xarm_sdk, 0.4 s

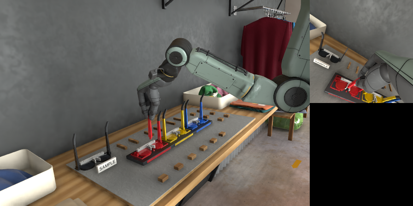R 454 372 179, 6 2 -100, 97 23 6, 0, tips 20 44 148, 22 67 150, 8 54 76, -13 52 68. Base. Camera -265 715 436, 86 -44 -26, -47 -88 -5
arm.set_servo_cartesian([454.2, 372.0, 179.4, 176.6, -0.3, 103.2])
arm.set_gripper_position(0)
arm.move_thumb(20.2, 43.9, 148.3)
arm.move_index(22.5, 67.2, 150.2)
arm.move_middle(8.1, 54.2, 75.5)
arm.move_ring(-13.4, 51.5, 67.6)
base.move(0.0, 0.0, 0.0)

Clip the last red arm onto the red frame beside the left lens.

arm.set_servo_cartesian([460.6, 431.8, 154.7, 176.7, -0.9, 103.0])
arm.move_thumb(22.7, 62.0, 141.8)
arm.move_index(24.9, 49.4, 143.3)
arm.move_middle(8.1, 54.2, 75.4)
arm.move_ring(-13.3, 51.6, 67.6)
